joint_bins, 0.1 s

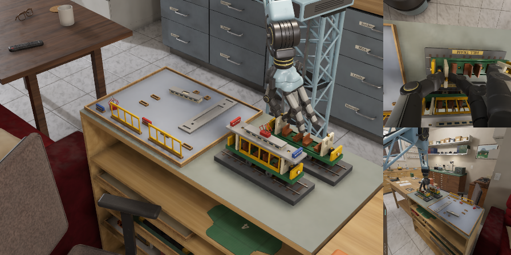R joints -30 52 26 87 -25 44 -38, 571 581 992, -1 8 -100, -21 97 8, 2, tips 0 -16 175, 30 102 174, 0 9 178, -30 94 177. Torso joints 632. Camera 1609 1631 1957, -45 -69 -57, -83 56 -2

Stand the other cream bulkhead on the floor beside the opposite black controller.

128 128 128 128 128 128 128 0 128 123 130 128 126 129 128 135 132 128 128 128 128
